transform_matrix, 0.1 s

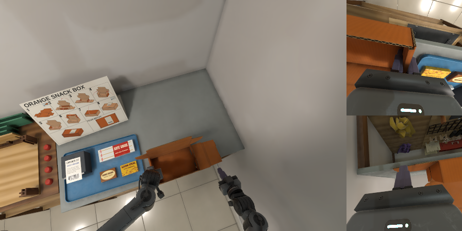R 328 -220 28, 65 39 -65, -52 85 -1, 0. L 243 125 23, 15 8 -99, -50 87 0, 13. Base. Head 12 68. Camera 216 12 976, 37 8 -93, 21 -98 0
right matrix: -0.552 -0.519 0.653 0.328 -0.344 0.855 0.389 -0.220 -0.760 -0.010 -0.650 0.028; gripper: 0.000
left matrix: -0.852 -0.502 0.147 0.243 -0.495 0.865 0.084 0.125 -0.170 -0.001 -0.986 0.023; gripper: 0.013
base: 0.000 0.000 0.000
head: 0.209 1.186

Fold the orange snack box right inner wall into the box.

right matrix: -0.556 -0.506 0.660 0.332 -0.327 0.862 0.386 -0.220 -0.764 -0.002 -0.645 -0.009
left matrix: -0.852 -0.502 0.150 0.241 -0.494 0.865 0.088 0.125 -0.174 0.000 -0.985 0.017; gripper: 0.000
head: 0.206 1.186
